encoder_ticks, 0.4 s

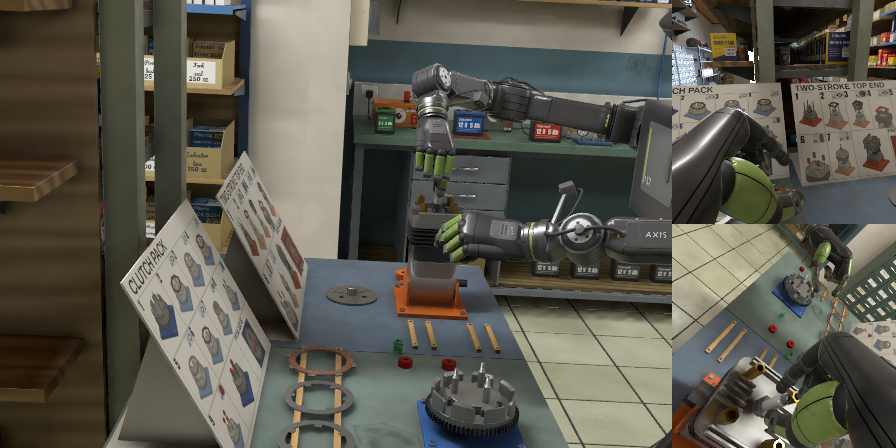R joints 96 21 -82 69 117 -75 -47, 528 -6 248, 1 -1 -100, -8 100 -1, 9, tips 15 30 125, 15 64 126, 7 44 74, -10 40 66, -21 39 60. L joints 56 83 -67 110 48 -3 74, 539 305 216, 46 -63 -63, -86 -15 -48, 15, tips 15 -26 124, 15 -68 125, 6 -43 74, -10 -40 66, -21 -39 60. Torso joints 458. Base. Camera 733 1591 611, 0 -96 -27, -100 -1 5
3138,2283,1110,2833,3384,1200,1512,9,15,30,125,15,64,126,7,44,74,-10,40,66,-21,39,60,2682,2990,1283,3294,2590,2011,2885,15,15,-26,124,15,-68,125,6,-43,74,-10,-40,66,-21,-39,60,458,0,0,2048

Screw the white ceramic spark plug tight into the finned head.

3122,2208,1146,2692,3422,1053,1286,0,15,36,125,16,55,126,7,44,74,-10,40,66,-21,40,59,2681,2991,1285,3295,2589,2010,2885,15,15,-25,125,15,-69,125,6,-43,74,-10,-40,66,-21,-39,59,458,0,0,2048
